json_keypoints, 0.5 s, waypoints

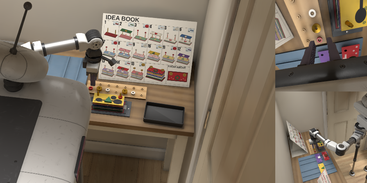R 723 -143 75, 0 0 -100, -100 1 0, 28. Base. Camera -738 -356 1434, 72 1 -69, 8 -99 7
{"arm": {"points": [723.1, -143.3, 194.7, 747.2, -143.2, 74.7, 699.1, -142.9, 74.7]}, "base": [0.0, 0.0, 0.000]}

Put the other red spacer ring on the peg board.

{"arm": {"points": [667.4, -248.9, 221.9, 691.2, -248.7, 101.9, 643.2, -248.3, 102.0]}, "base": [-0.1, 0.1, 0.000]}
